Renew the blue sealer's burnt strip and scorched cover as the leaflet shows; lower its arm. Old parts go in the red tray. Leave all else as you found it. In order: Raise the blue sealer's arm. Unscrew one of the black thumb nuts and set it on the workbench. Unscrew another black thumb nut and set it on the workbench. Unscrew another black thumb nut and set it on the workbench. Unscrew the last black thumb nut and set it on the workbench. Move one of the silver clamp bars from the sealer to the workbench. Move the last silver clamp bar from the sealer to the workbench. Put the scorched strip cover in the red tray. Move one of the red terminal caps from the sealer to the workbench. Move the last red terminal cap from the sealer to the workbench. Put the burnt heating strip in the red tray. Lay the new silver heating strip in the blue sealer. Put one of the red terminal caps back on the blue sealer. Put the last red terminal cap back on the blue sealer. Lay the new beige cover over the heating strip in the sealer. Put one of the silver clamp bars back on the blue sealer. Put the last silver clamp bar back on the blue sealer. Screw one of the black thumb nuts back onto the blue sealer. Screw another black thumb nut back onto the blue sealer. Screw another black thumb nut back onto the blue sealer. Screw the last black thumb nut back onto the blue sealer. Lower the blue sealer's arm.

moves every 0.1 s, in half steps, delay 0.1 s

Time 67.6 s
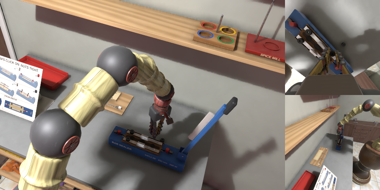C543 R538739445500600500592500540019e491599382

R502506553500620500500
R502520551500616500500
R500554541502594500500
R500586527502566500500
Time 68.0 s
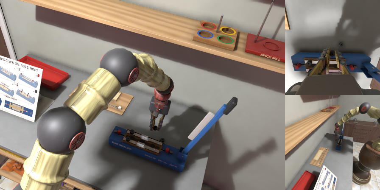C543 R539742455500600499592500462019e492605389

R498600511502534500500
R500592502502512500510
R499564496502502500509
R499538496
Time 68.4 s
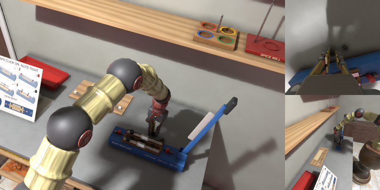C543 R539761458499600499582500442019e495618396

R500512498
hold
hold
hold
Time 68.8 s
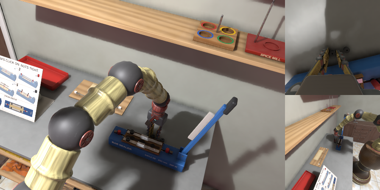C543 R539765458500600500582500443028e496621397

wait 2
R500482498
R500462498
R500426498
R495400497500506500505
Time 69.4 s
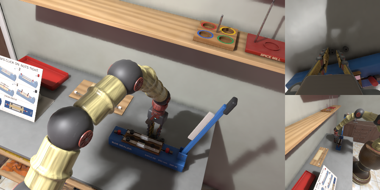C543 R539758458500600500582500443028e495616395

R486390495500532500500
R473406490500562500500
R462438486498590500500
R454468486498606500500
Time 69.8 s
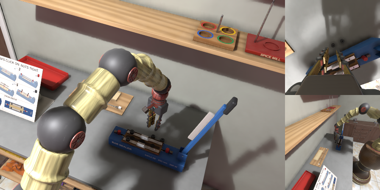C543 R536741457501600501563501422028e490606390

R449490485499614502500
R451496485500616502500
R451496483500618502500
R451496483500618500500
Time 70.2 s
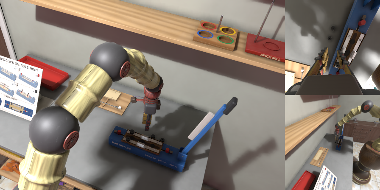C543 R525739454500600501479501402033e484599387

R451496483500618500500
R451496485500616500500
R453496484500616502500
R455498482500612502500
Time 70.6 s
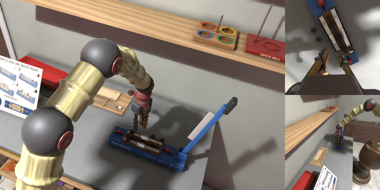C543 R515739451500600500415501448033e478596386

R462496486500592502500
R473496490500568500500
R486496495500536500500
Re508500517
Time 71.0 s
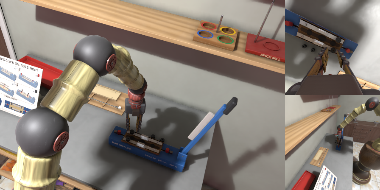C543 R509739450501600501400501495033e475594385

R499498496500502502500
R501498498
hold
hold
